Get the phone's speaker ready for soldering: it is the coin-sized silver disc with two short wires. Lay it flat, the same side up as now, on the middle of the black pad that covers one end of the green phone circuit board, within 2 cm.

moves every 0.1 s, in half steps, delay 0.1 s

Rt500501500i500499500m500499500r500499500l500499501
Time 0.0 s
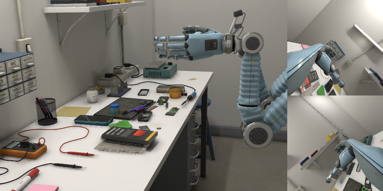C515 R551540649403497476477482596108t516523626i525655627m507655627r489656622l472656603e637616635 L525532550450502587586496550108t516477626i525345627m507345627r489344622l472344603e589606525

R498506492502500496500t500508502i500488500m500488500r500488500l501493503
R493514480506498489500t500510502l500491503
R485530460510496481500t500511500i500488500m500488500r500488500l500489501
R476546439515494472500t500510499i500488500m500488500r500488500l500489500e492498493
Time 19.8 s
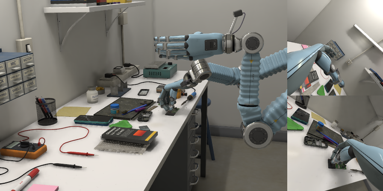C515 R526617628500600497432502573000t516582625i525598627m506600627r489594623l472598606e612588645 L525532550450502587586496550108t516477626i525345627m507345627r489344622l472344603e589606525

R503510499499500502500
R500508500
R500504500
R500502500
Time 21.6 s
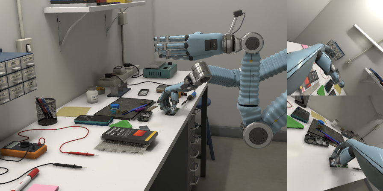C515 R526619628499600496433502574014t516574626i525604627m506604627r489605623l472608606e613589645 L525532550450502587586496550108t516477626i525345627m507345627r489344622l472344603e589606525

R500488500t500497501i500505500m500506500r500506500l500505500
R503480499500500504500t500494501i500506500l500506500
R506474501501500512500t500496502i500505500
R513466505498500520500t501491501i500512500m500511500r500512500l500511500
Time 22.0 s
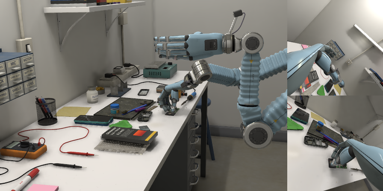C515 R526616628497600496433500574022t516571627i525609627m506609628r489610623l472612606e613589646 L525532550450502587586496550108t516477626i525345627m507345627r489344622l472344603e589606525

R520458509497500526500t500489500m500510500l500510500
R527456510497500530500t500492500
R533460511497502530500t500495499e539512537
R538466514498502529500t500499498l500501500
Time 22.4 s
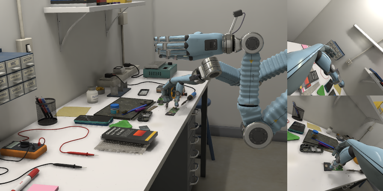C515 R529608629479598495433490574043t516559629i525619627m506619628r489620623l472622606e619591651 L525532550450502587587496550108t516477626i525345627m507345627r489344622l472344603e589606525

R540470515497500526500
R532480513497500521500
R520488509499500515500
R510496503500500509500
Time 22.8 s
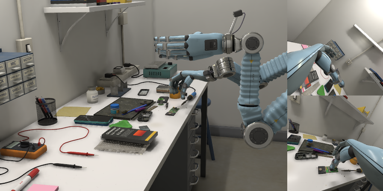C515 R537601632459591494437477575044t516559627i525620627m506619627r489621623l472623606e629595659 L525532550450502587587496550108t516477626i525345627m507345627r489344622l472344603e589606525

hold
hold
hold
hold
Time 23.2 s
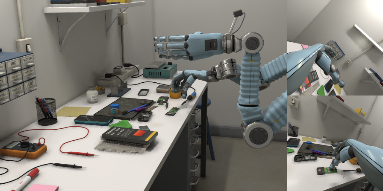C515 R537601632456590493438475575044t516559627i525620627m506619627r489621623l472623606e630595659 L525532550450502587586496550108t516477626i525345627m507345627r489344622l472344603e589606525

hold
hold
hold
hold
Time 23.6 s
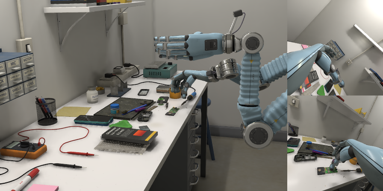C515 R537601632457590493438475575044t516559627i525620627m506619627r489621623l472623606e630595659 L525532550450502587586496550108t516477626i525345627m507345627r489344622l472344603e589606525

hold
R500498500
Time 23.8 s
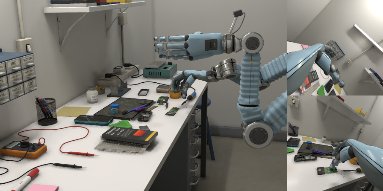C515 R537601632457590493438475575044t516559627i525620627m506619627r489621623l472623606e630595659 L525532550450502587586496550108t516477626i525345627m507345627r489344622l472344603e589606525

done
